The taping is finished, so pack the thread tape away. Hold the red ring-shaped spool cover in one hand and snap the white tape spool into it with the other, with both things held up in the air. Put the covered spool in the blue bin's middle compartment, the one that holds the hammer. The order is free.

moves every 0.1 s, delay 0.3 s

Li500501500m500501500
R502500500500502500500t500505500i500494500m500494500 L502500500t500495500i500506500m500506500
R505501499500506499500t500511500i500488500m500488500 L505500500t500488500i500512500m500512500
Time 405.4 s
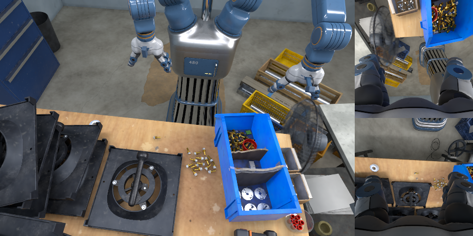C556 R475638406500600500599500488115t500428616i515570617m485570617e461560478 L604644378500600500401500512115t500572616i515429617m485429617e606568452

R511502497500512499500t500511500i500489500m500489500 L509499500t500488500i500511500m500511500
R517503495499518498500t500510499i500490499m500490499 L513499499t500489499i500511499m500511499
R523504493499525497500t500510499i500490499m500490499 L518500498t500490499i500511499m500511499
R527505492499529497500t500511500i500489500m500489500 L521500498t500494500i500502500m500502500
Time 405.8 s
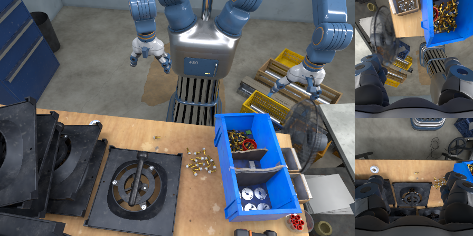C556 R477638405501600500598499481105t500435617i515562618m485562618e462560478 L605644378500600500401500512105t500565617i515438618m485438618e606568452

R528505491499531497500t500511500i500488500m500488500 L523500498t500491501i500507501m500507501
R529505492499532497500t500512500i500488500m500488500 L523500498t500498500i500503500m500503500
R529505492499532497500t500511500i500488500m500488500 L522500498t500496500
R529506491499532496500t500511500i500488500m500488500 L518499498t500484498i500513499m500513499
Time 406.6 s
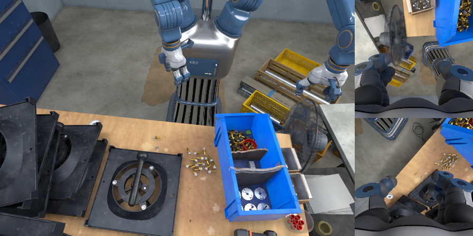C556 R500643398507600494549491413057t500459616i515538618m485538618e471561470 L622644376500600500401500512069t500545616i515454617m485454617e611572451

R529505491499532496500t500503500i500497500m500497500 Li500496500m500496500
R528506492499532496500t500506498i500495498m500495498
R529507491499532495500t500514494i500488496m500488496 L500500500
R529507491500531494500t500502500i500498500m500498500
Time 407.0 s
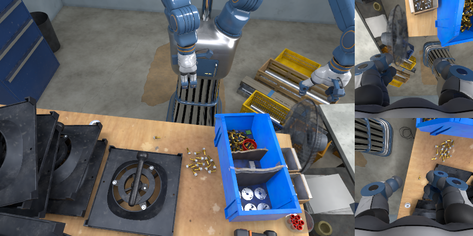C556 R512645394508599488501488401038t500469615i515530617m485530617e480561467 L624644375500600500401500512072t500548616i515453617m485453617e612573450

R529507491501531494500t500509496i500492497m500492497
R529508492501532493500t500495503i500503502m500503502
R529509492501532492500t500495503i500504502m500504502
R529509491500531491500
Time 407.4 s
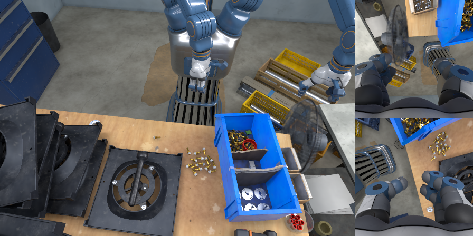C556 R525649390508598484455490411024t500477613i515523616m485523616e490563463 L624644375500600500401500512075t500550616i515452618m485452618e612573450

R529509491500531491500i500503501m500503501
R529508491501531492500
R529509492501531492500t500499500
R529509492501531492500
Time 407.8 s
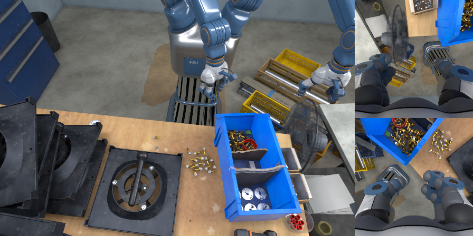C556 R538653385512597481418499442030t500473616i515526617m485526617e500566460 L624644375500600500401500512075t500550616i515452618m485452618e612573450

R529508491501531492500
R529508491500531492500
R528510491500530492500
R526513491501528492500
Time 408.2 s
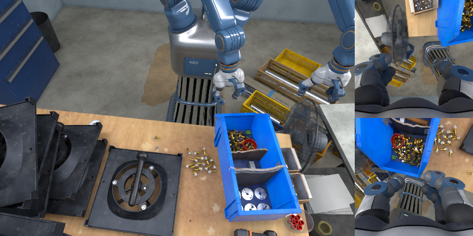C556 R550657381514596477402510486032t500472616i515526617m485526617e512570458 L624644375500600500401500512075t500550616i515452618m485452618e612573450

R523518490501523494500
R518524489500517496500
R514531489500510497500
R509537488500505498500
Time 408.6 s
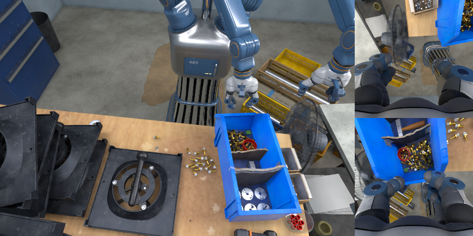C556 R562662377513595472407522528032t500472616i515526617m485526617e524577457 L624644375500600500401500512075t500550616i515452618m485452618e612573450

R506541487
R506542487
R505537488499500500500
R504530491
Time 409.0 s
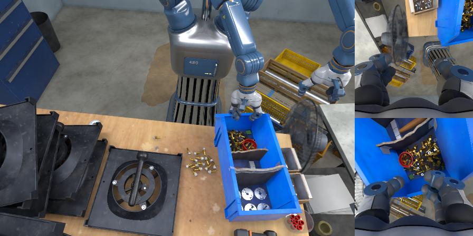C556 R568676372513595471412524541032t500472616i515526617m485526617e532589452 L624644375500600500401500512075t500550616i515452618m485452618e612573450

R502520494
R501511497
R501505498
hold
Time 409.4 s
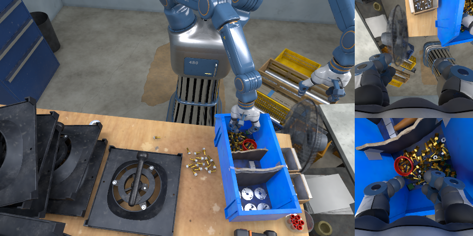C556 R570692367512595470412525541032t500472616i515526617m485526617e534604447 L624644375500600500401500512075t500550616i515452618m485452618e612573450

hold
hold
hold
R500499501
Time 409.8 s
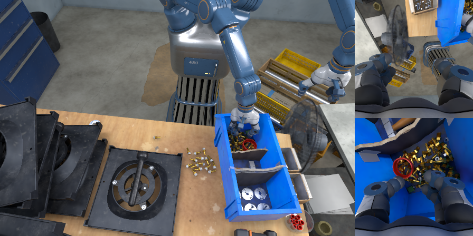C556 R570694366513595470412525541032t500472616i515526617m485526617e535608446 L624644375500600500401500512075t500550616i515452618m485452618e612573450

hold
R500499501
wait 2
R501505498t500503500i500497500m500497500
R503511496t500505500i500495500m500495500
R504519493t500505500
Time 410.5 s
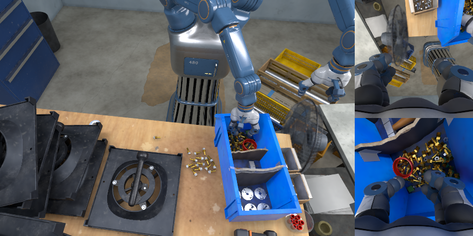C556 R570694366513594470412525541032t500472616i515526617m485526617e535607446 L624644375500600500401500512075t500550616i515452618m485452618e612573450

R506523491t500505500i500495500m500495500
R505524492t500505500i500495500m500495500
R504519493t500505500i500495500m500495500
R502514495t500505500i500495500m500495500
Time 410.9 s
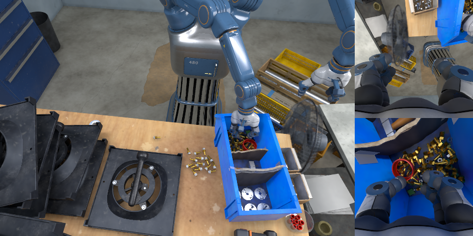C556 R571698364513595470412525541025t500475616i515523617m485523617e535614445 L624644375500600500401500512075t500550616i515452618m485452618e612573450

R501509498t500505500i500495500m500495500
R501504499t500505500i500494500m500494500
Rt500505500i500494502m500494502
Rt500506500i500494503m500493503
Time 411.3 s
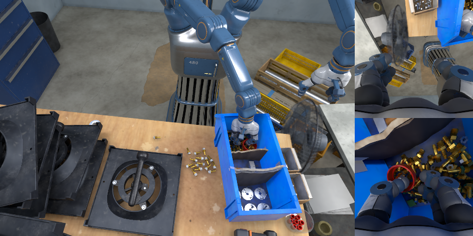C556 R573707361513595470412525541015t500481616i515519618m485519618e534628443 L624644375500600500401500512075t500550616i515452618m485452618e612573450

Rt500506500i500494502
Rt500506500i500495500m500500498
R499502500t500503499i500499500m500497499
Rt500505496i500497498m500494498
